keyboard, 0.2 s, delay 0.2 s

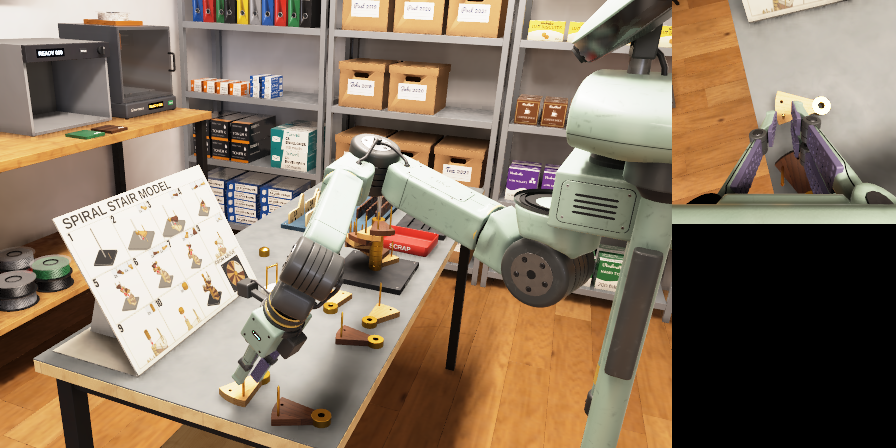R -117 537 794, -40 87 30, 60 0 80, 18. Base. Camera 604, 1 34 94, 100 -4 0

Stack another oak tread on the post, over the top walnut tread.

> a2 f5 w2
